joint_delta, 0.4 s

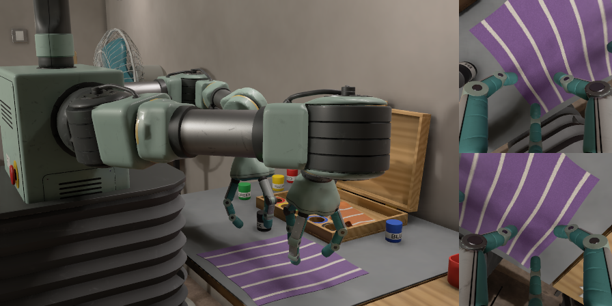R joints 98 64 -105 125 -110 85 -54, 391 -261 70, 1 21 -98, -2 -98 -21, 62, tips 0 -39 147, 34 20 146, -33 19 147. L joints 90 8 -94 107 -119 89 -18, 397 -89 70, -1 -20 -98, -1 -98 20, 62, tips 0 39 146, 33 -19 146, -33 -19 147. Torso joints 258. Base. Camera -166 -958 451, 48 85 -22, 87 -50 -1

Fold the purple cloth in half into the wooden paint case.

R447490489481469451524500t500501500i500500500m501500500 L461506473493467464494500t500500500i500500500m500500500 B500500500
